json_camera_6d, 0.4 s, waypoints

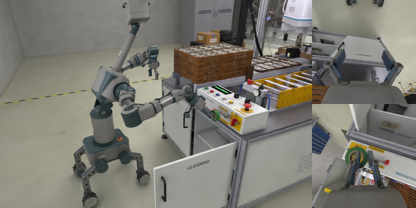R 316 66 1231, 74 61 26, -32 -2 95, 20. L -19 -206 1712, 3 90 43, -49 -36 79, 96. Base. Camera 1000, -3 -90 -43
{"right": {"position": [0.316, 0.066, 1.231], "rotation": [-0.586, 0.789, -0.183, -0.320, -0.018, 0.947], "gripper": 0.020}, "left": {"position": [-0.019, -0.206, 1.712], "rotation": [-0.871, 0.231, -0.433, -0.490, -0.364, 0.792], "gripper": 0.096}, "base": [0.000, 0.000, 0.000]}

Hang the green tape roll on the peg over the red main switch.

{"right": {"position": [0.345, 0.068, 1.205], "rotation": [-0.593, 0.784, -0.186, -0.325, -0.022, 0.945], "gripper": 0.010}, "left": {"position": [-0.019, -0.206, 1.712], "rotation": [-0.871, 0.231, -0.433, -0.490, -0.365, 0.791], "gripper": 0.096}, "base": [0.000, 0.000, 0.000]}
